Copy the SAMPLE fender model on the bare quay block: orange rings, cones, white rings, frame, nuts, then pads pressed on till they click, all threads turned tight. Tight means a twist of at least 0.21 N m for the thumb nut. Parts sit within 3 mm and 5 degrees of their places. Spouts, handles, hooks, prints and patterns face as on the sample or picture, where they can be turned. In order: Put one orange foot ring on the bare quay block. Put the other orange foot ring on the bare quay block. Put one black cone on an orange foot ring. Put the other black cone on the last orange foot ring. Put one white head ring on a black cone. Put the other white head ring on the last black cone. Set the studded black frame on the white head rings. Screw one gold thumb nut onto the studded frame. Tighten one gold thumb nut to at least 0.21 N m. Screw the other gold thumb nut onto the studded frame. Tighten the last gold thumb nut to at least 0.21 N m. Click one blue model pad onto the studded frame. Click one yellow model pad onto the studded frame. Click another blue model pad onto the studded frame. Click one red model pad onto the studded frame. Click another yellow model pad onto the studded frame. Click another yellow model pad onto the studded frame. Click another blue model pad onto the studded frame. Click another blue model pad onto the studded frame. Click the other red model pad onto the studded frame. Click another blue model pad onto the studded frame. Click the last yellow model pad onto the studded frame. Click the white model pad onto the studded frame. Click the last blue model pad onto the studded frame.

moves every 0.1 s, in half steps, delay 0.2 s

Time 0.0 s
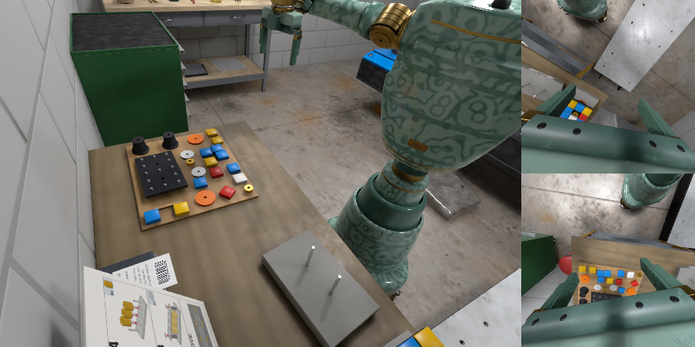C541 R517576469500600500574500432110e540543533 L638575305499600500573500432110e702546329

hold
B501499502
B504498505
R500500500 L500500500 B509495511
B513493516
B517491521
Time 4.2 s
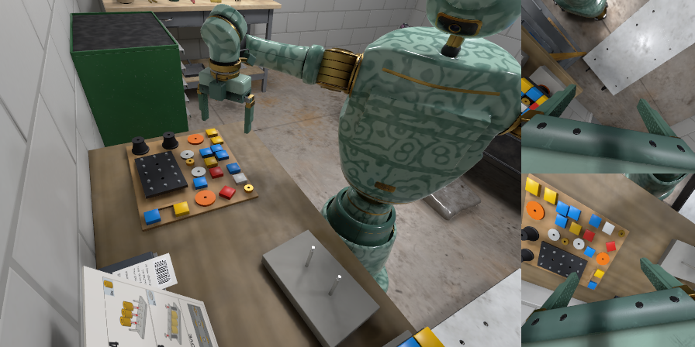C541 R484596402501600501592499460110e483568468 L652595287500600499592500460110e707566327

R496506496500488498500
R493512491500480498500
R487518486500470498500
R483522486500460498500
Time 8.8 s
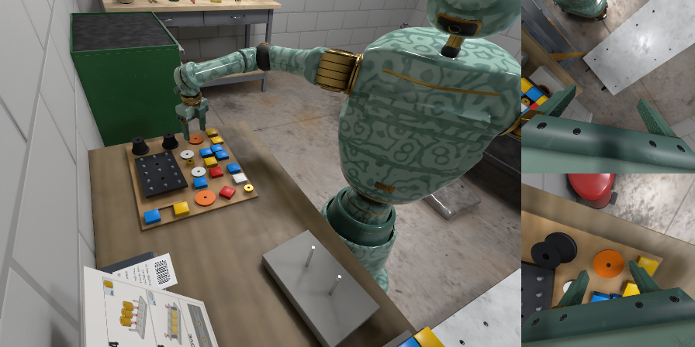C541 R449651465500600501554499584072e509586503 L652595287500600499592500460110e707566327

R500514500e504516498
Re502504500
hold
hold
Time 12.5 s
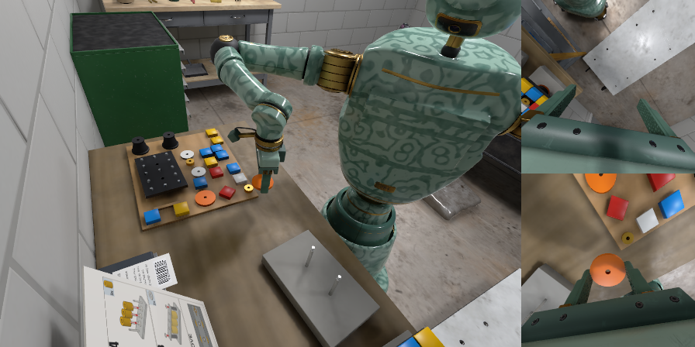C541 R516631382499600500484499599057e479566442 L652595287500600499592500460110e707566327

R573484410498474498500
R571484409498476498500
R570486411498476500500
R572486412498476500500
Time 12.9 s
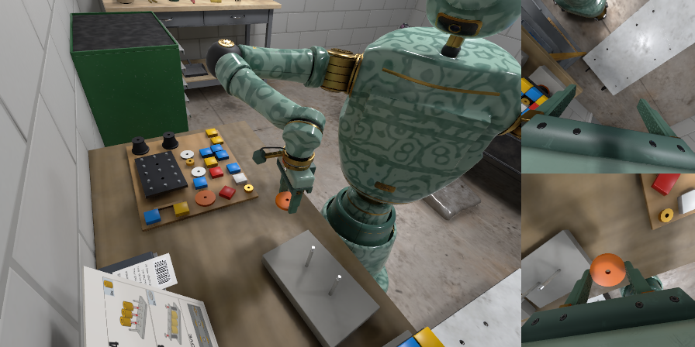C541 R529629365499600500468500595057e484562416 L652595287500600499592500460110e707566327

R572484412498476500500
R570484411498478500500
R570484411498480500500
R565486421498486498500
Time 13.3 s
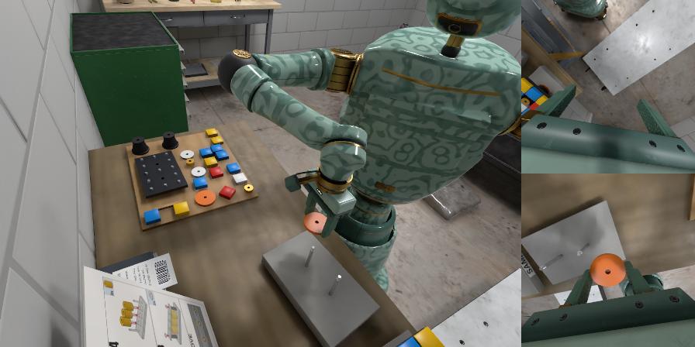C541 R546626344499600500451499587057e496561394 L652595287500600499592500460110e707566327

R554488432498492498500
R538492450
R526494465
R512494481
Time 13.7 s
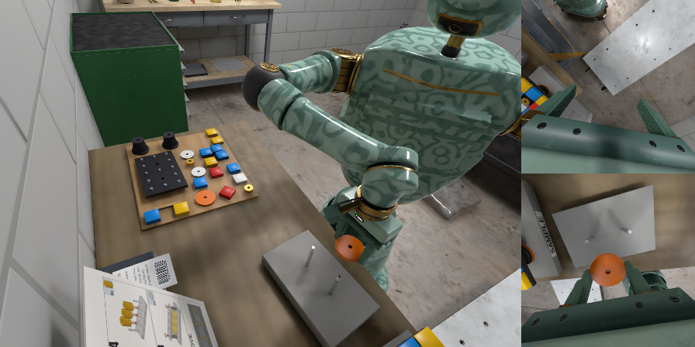C541 R558624330500600501445500583057e509561382 L652595287500600499592500460110e707566327

hold
hold
hold
hold
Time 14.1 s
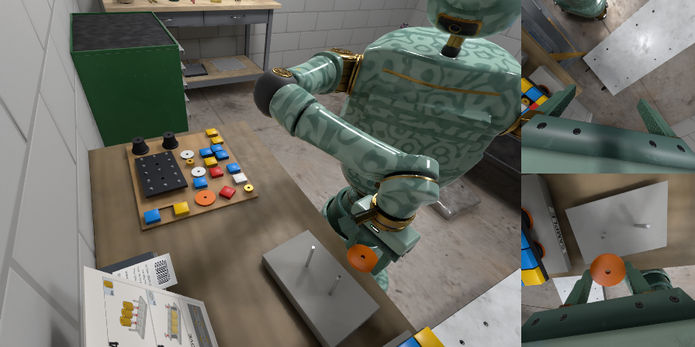C541 R559623327500600500445500583057e511561380 L652595287500600499592500460110e707566327

R489502493
R476506485
R462508478
R455510475
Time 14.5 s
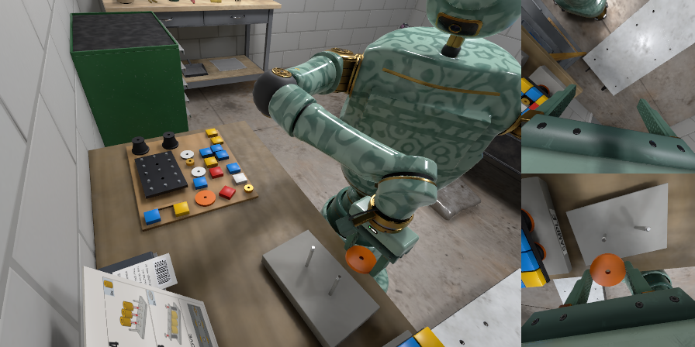C541 R557624326500600500445500583057e511562380 L652595287500600499592500460110e707566327

R460514477
R472516485
R487516492
R496516498
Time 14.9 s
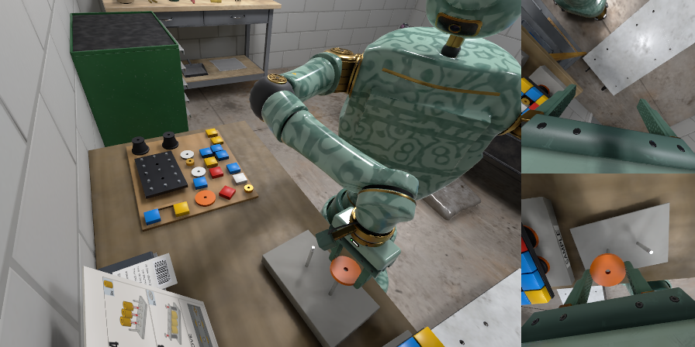C541 R549627321500600500445500583057e510565381 L652595287500600500592500460110e707566327

R500516502
R500518502
R500518500
R500518500
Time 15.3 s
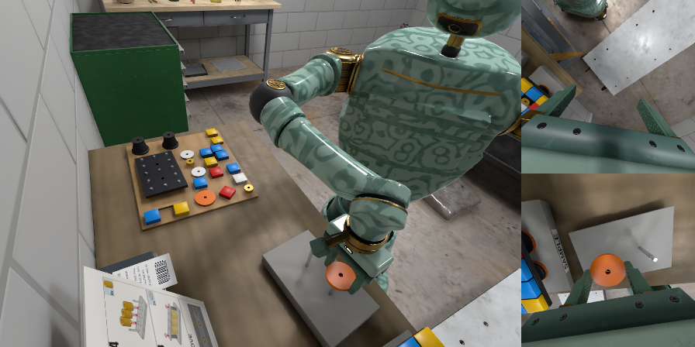C541 R548631321500600500445500583057e509568381 L652595287500600499592500460110e707566327

R500510500
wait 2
R498506498
R496504498
R500504500
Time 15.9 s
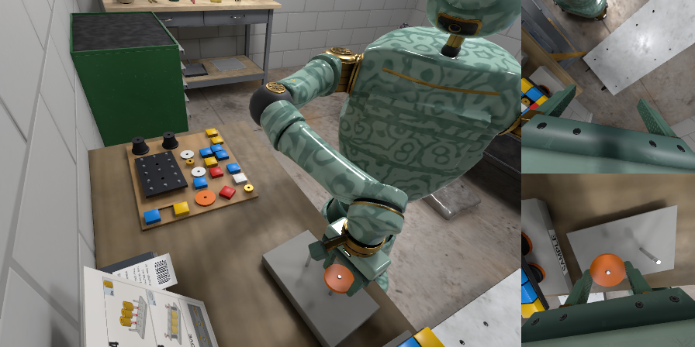C541 R548632321500600500445500583057e510569380 L652595287500600499592500460110e707566327

R504504502
R504504500
R504504498
R500504500
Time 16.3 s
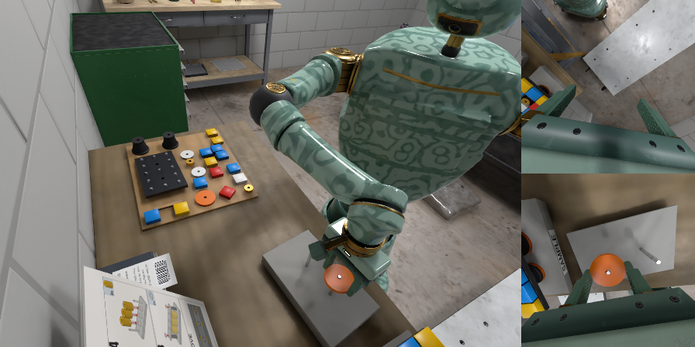C541 R548632321499600500445500583057e510569380 L652595287500600500592500460110e707566327

R496504504
R496504502e498494502
R500504500e502494498
hold
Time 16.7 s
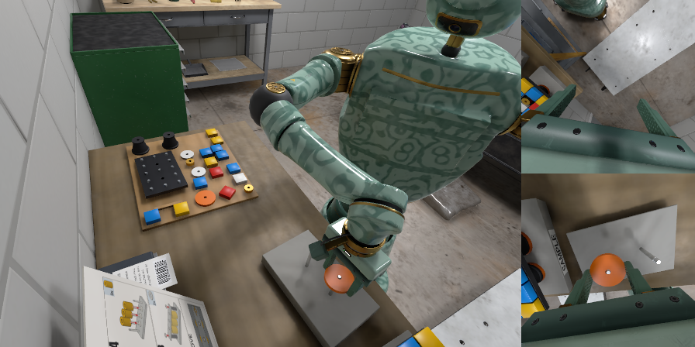C541 R548632321500600500445500583057e509568381 L652595287500600500592500460110e707566327

hold
hold
hold
R498502498
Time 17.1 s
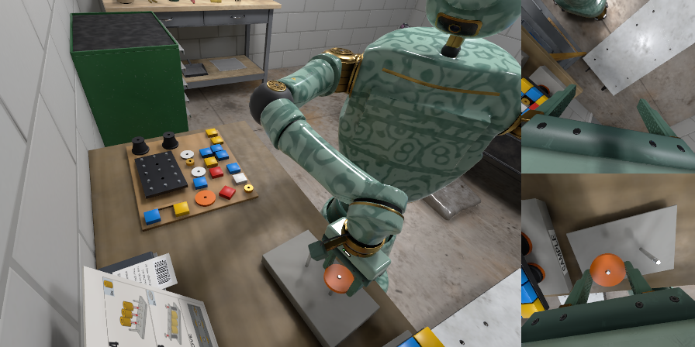C541 R548632321500600500445500583057e510568380 L652595287500600499592500460110e707566327

hold
R500504500
R504504502
R504504500
R504504496
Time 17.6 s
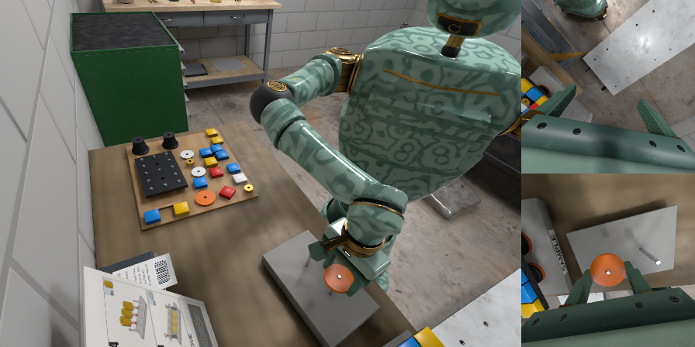C541 R548632321500600500445500583057e510568380 L652595287500600499592500460110e707566327

R500504500
R496504504
hold
R500504500
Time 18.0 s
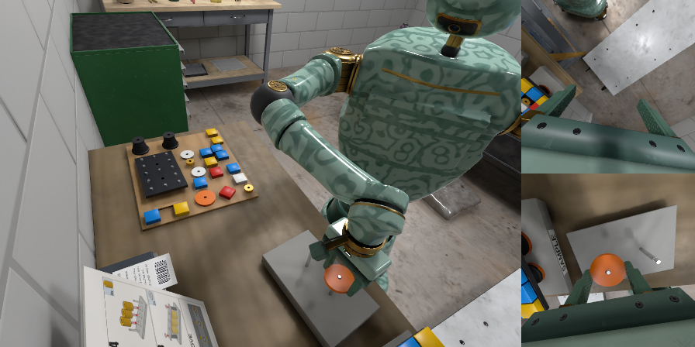C541 R548632321500600500445500583057e509568381 L652595287500600499592500460110e707566327

hold
hold
hold
R500502496
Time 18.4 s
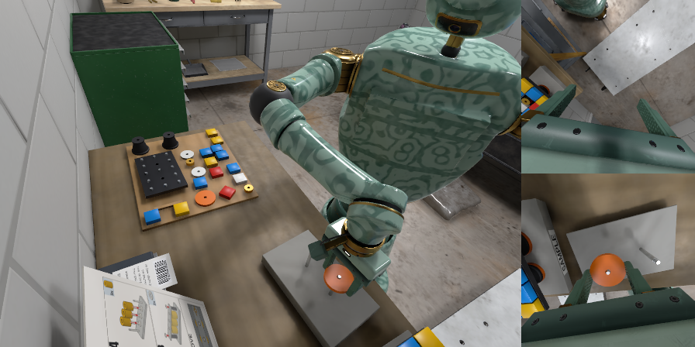C541 R548632321500600500445500583057e510568380 L652595287500600499592500460110e707566327

hold
R500504500
R499504506
R504504504
R506502501
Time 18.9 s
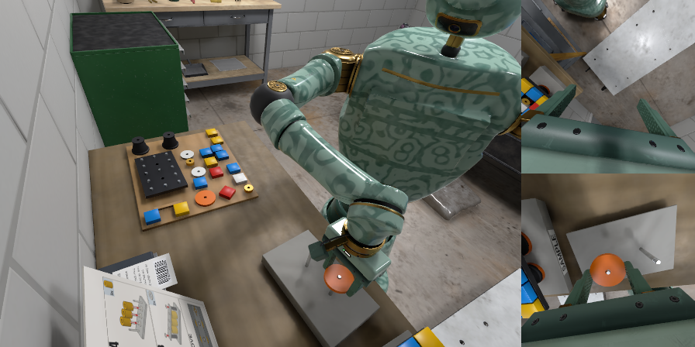C541 R548632321500600500445500583057e509568381 L652595287500600499592500460110e707566327

R498498498
R494496497
R496498500
R500498500
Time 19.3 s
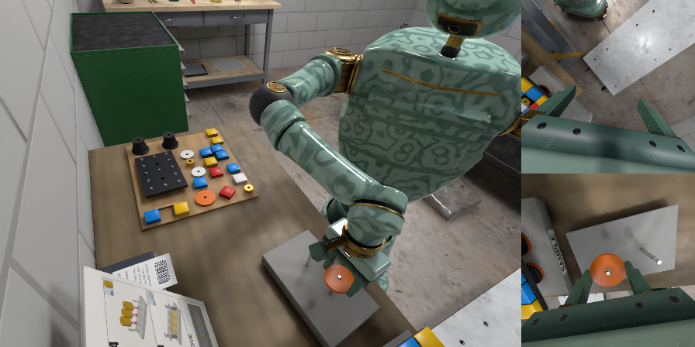C541 R548633321500600500445500583057e510568380 L652595287500600499592500460110e707566327

hold
hold
hold
R500510500
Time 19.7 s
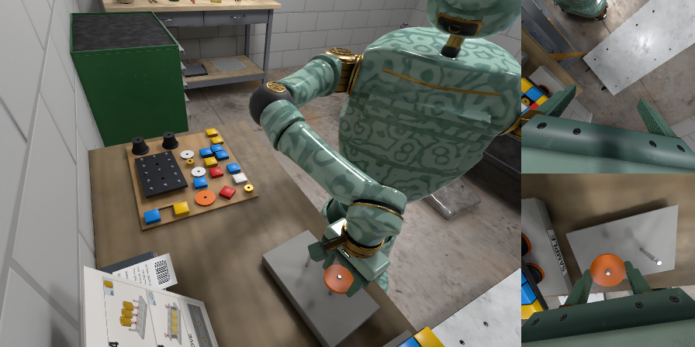C541 R548633321500600500445500583057e510568380 L652595287500600499592500460110e707566327

R500524500
R500542500
R500552500
R500554498
R498546498
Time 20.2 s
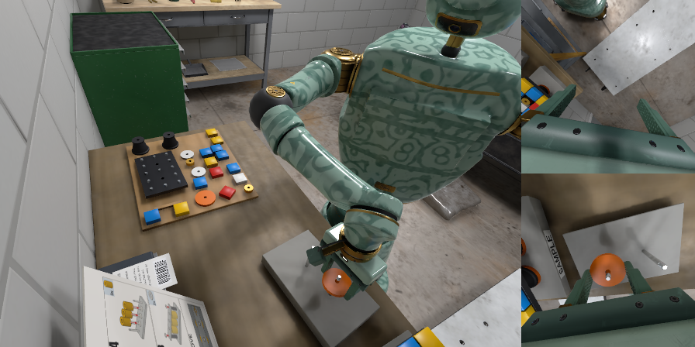C541 R548639321500600500445500583057e510573380 L652595287500600499592500460110e707566327

R498534498
R500524498
R500512498
hold
